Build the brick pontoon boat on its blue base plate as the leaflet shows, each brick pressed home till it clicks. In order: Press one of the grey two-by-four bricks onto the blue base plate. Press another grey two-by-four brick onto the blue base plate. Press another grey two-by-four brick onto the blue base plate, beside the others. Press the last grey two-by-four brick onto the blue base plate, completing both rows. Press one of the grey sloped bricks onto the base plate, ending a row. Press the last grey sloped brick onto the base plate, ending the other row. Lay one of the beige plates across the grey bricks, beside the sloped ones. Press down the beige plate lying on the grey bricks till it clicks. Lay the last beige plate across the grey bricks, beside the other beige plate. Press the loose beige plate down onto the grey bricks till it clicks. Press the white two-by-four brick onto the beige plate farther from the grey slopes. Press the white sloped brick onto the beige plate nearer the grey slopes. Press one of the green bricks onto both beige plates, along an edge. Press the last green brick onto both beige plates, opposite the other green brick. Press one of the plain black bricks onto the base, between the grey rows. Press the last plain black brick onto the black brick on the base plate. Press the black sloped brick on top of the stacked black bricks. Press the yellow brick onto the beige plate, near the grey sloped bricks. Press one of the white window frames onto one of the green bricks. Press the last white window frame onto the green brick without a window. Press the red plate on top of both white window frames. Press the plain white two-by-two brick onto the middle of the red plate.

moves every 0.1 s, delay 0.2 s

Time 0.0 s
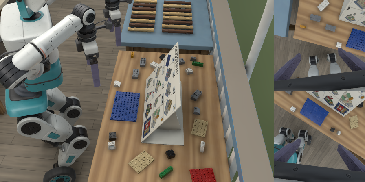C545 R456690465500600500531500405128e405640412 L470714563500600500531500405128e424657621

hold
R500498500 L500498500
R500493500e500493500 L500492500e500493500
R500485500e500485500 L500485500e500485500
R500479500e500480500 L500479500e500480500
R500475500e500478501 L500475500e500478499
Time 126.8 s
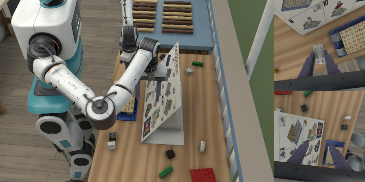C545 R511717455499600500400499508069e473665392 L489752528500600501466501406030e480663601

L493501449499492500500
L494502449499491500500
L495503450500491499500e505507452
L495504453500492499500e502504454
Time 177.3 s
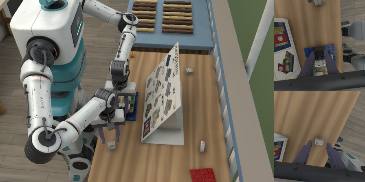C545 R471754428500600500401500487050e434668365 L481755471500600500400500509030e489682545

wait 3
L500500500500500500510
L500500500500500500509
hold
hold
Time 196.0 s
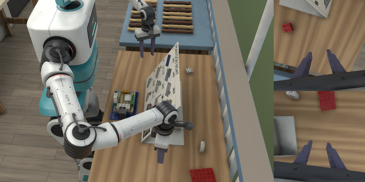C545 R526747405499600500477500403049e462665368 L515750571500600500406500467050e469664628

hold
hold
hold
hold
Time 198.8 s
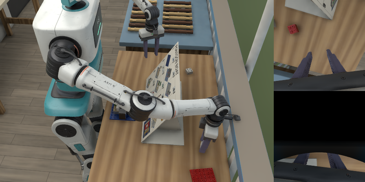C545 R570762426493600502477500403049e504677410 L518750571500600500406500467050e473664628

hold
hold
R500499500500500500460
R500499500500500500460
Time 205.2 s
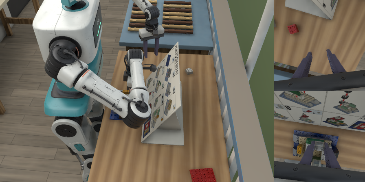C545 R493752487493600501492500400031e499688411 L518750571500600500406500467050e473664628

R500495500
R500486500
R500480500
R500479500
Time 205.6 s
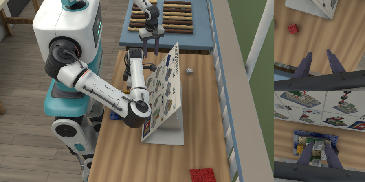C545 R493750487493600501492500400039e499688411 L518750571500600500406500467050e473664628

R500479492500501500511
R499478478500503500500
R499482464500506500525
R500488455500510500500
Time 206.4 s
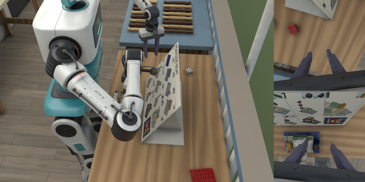C545 R493735464494600502475501403077e492678391 L518750571500600500406500467050e473664628

R505500449499514500513
R506501449499514500500
R508503448499514499511
R510504449499514499500
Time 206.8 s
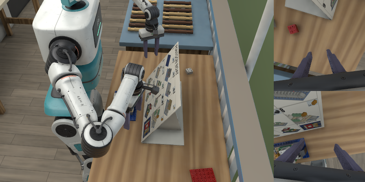C545 R495735441496600503455500411103e471670372 L518750571500600500406500467050e473664628

R511505450499514499500
R513505450499514499500
R516506451498514499500
R519508453498514499500
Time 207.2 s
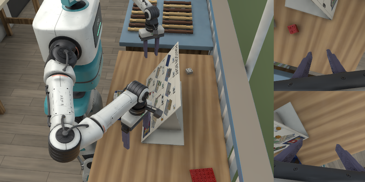C545 R499737418498600503437501423114e451662363 L518750571500600500406500467050e473664628

R523510455499513500500
R526511456499514499500
R531513461499514499500
R535515467498514499500
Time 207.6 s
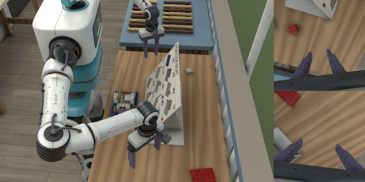C545 R509741397498600502422500438114e444658362 L518750571500600500406500467050e473664628

R540517474498514499500e529513507
R545518482499514499500
R548518492499514499500
R549519501499513499500
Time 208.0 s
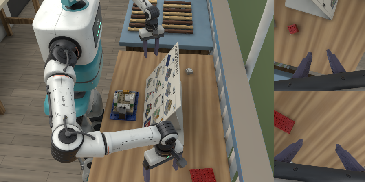C545 R525747383499600501410500456114e452663363 L518750571500600500406500467050e473664628

R549518509499513499500
R548517516499514499500
R545516519499513499500
R539514521499510499500
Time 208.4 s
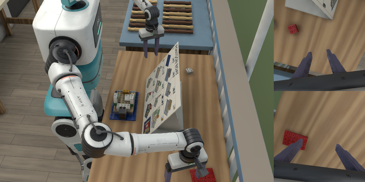C545 R546756384499600501403499476114e471671372 L518750571500600500406500467050e473664628

R532511520499507499500
R526508517
R517505512499501499500
hold
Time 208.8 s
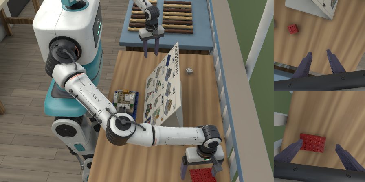C545 R561761392499600501400499490114e487677386 L518750571500600500406500467050e473664628

R502500501
hold
hold
R504501499
R507504498
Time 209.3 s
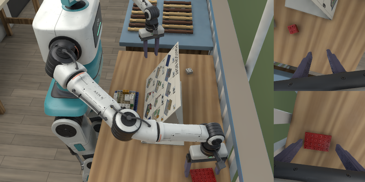C545 R564762394500600500400500490114e491678391 L518750571500600500406500467050e473664628

R506509500
R502512500
R500510500
R500506499
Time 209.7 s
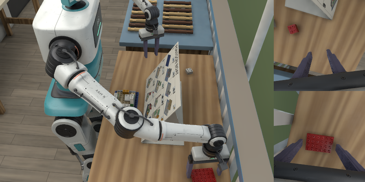C545 R566764394500600500400500491114e494678394 L518750571500600500406500467050e473664628

hold
hold
R500500501500500500460
R500500500500500500460
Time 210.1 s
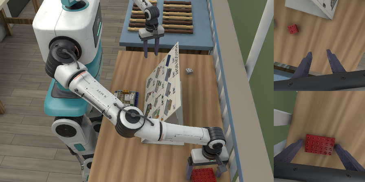C545 R566767394500600500400500490114e494680395 L518750571500600500406500467050e473664628

R500500500500500500460
hold
R500500500500500500460
R500500500500500500490
R500500500500500500490
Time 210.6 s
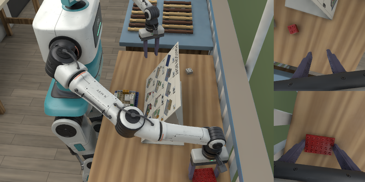C545 R566767394500600500400500490095e494680395 L518750571500600500406500467050e473664628

R500500500500500500490
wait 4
R493490499 L510500498
R483481498 L522501497
R469480495 L533501495
R456483495501501501500 L541501493
R448488496501502501500 L545500492
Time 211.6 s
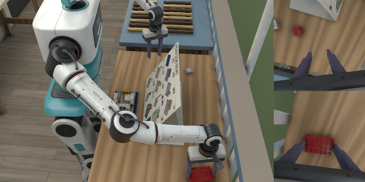C545 R561762393501600499400501490095e490678389 L525750570500600500406500467050e476665626

R446491498501502501500 L547500491
R446489502501502501500 L547500490
R447486505 L547501488e530501470
R448484511501502501500 L546504486
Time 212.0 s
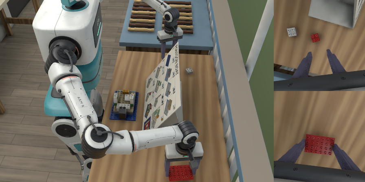C545 R539757392501600499400501493095e471673372 L545751566499600500406499467050e488668617

R450483517 L543508484
R454485524501502502500 L536512483
R458487531500503502500 L529515484
R461489537500503501500 L521514487
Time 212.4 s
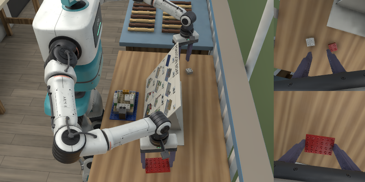C545 R517749398501600500400501495095e453665364 L564753560499600500406499467050e501670602

R465491542501503501500 L514512491
R471493546501503501500 L507507496
R477494550501503501500 L503502499
R482495551e532517511 L501500500
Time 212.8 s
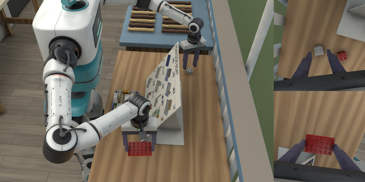C545 R500745415501600500400501500095e448662362 L572759555499600500406499467050e507673589

R485495552500502500500
R488495553500502500500
R490496554
R491497554500501501500
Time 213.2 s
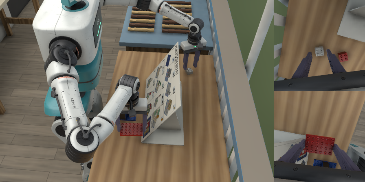C545 R493742438501600500400501504095e461670367 L572759554500600500406500467050e508674588

R490498554501502500500
R490499554501502500500
R489500553e541512554
R490501550501501500500e537501552
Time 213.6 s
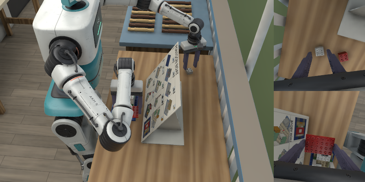C545 R488741462500600500400500506095e483683384 L572759554500600500406500467050e508673589

R491502545501501500500e531494548
R491502536e521495539
R494501526501501500500
R497501513
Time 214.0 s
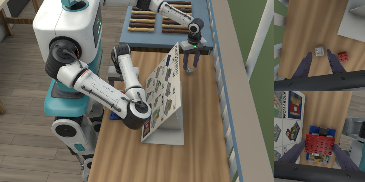C545 R484742482500600499400500507095e499685408 L572759555500600500406500467050e508674589

hold
R500500500
hold
L500501500
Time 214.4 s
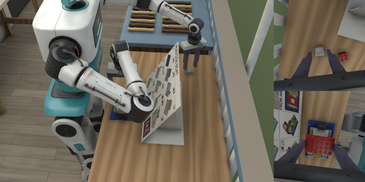C545 R483742487500600500400500508095e502685415 L572759554500600500406500467050e508673588

R499501501 L500508500
R499503501 L499515499500501500500
R500505500 L499516499
R500506500 L500513500
R500509500 L500508501
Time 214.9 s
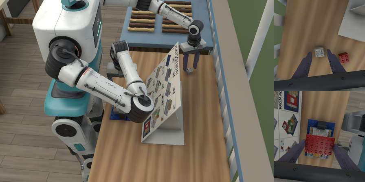C545 R483743488500600500400500508095e502686416 L572762554500600500405500467050e507675587

R500512500 L500505501
R500510500
R500509500500500500500 L501501499
hold
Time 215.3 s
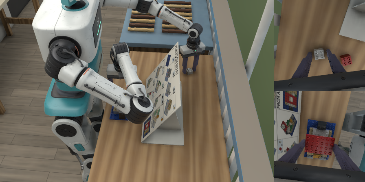C545 R483745488500600500400500508095e501687415 L572766555500600500405500468050e507677586

L501500500500500500460
L500500500500500500460
L500500500500500500460
hold
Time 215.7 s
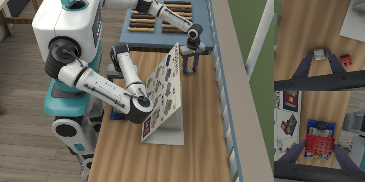C545 R483745488500600500400500508095e501687415 L572766554500600500405500468050e507677586

L501500500500500500469
hold
R500507500
R500503500
R500500500 L500500500
hold
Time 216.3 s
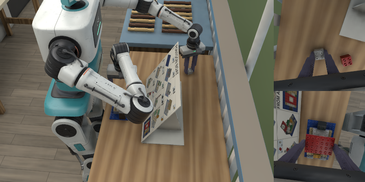C545 R483745488500600500400500508095e501687415 L572766554500600500405500468030e507677586

hold
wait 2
R500500500500500500510
R500500500500500500508
hold
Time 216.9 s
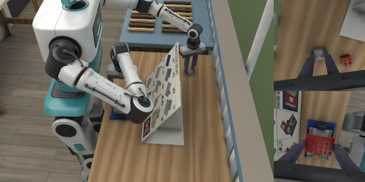C545 R483745488500600500400500508095e501687415 L572766554500600500405500468030e507677586

hold
R500496500 L500497500
R500488500e505491502 L500492500
R506482495e509477495 L494488508
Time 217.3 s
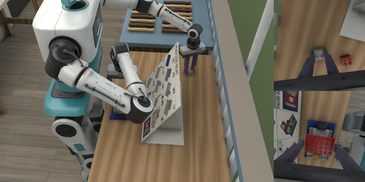C545 R483745488500600500400500508103e501687415 L572766554500600500405500468030e507677586

R516481487500501500500e505473483 L482488522500501501500e489490532
R519483475500502501500 L472488532500502501500e480488543
R516487462500503500500 L466487535500503501500e474488546
R511492454500504500500 L461486533500504501500
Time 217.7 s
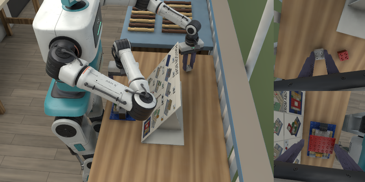C545 R486738485500600500400500509103e504679412 L569762559501600500405501468030e505674594

R507496452499504500500 L458484530500504501500
R505498451499504500500 L455483523499504501500
R502500450499504500500 L452483514499505501500
R500502450499504500500 L451483503500505501500
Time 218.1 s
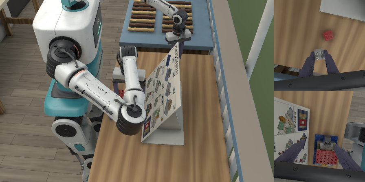C545 R492734466500600501401500514103e494673391 L552755573501600501404501473030e491669614

R500503451500504500500 L451484492500504501500
R500504451500503500500 L453485481500504502500
R499506451499503500500 L457487472500505502500e495493504
R499508454499504500500 L462489465500505501500e504498498
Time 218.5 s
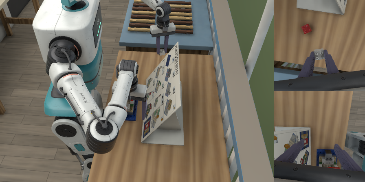C545 R492735444500600501402500521103e472667371 L531748575501600500402501480030e477665626

R498509459499504500500 L466490460500505501500e513503492
R498510467 L468492457500504501500e521504487
R499511476500501500500 L471493455500504501500
R500509485500501500500 L475494453500505501500
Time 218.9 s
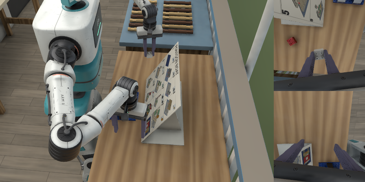C545 R491738424500600500403500526103e450660362 L514742560501600500401501487030e477664625

R501505494 L476495452499505501500
L478495451499504500500
L479496450499504500500
L480497450500505501500
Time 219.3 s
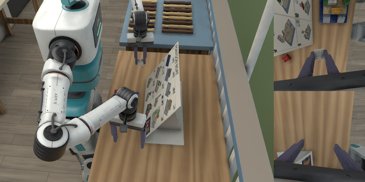C545 R491741417500600500404500527103e443657361 L502740540500600500400500494030e492668614

L482498450500505501500
L483498449499504500500e525505444
L483499449499504500500e519505442
L484500451499504500500
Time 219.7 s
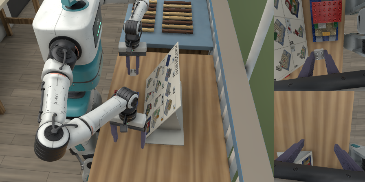C545 R491741417500600500404500527103e443658361 L493738518500600501400500501030e507673591

L485501455499504500500
L488502462
L490504471499501500500
L494504483
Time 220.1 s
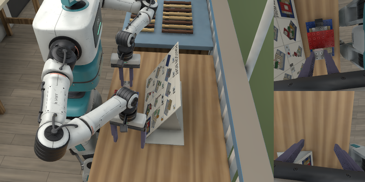C545 R491741417500600500404500527103e443658361 L486738496500600501400500507030e513675566

L498501493
hold
L500500500
hold
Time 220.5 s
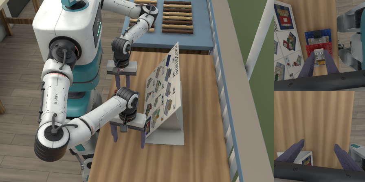C545 R491741417500600500404500527103e443658361 L483739488500600500400500508030e513677557

L499501501
L499503501
L499505501
L500506500
L500508500
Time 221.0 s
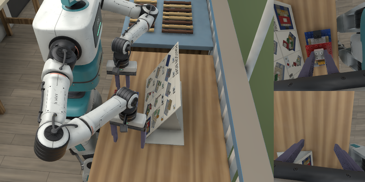C545 R491741417500600500404500527103e443658361 L483740488500600500400500508030e512677557

L500511500
L500512501
hold
L500508501
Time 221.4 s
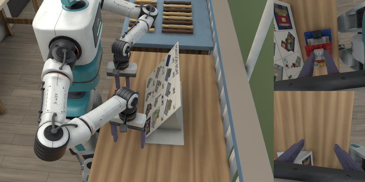C545 R491741417500600500404500527103e443657361 L483742488500600500400500508030e512678557

L500503501
L500501500
hold
hold
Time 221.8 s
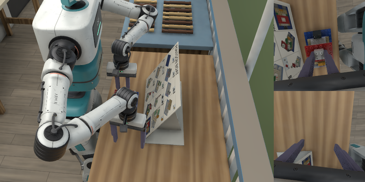C545 R491742417500600500404500527103e443658361 L483742488500600500400500508030e512678557

hold
hold
L500501500501500500510
L500501500501500500509
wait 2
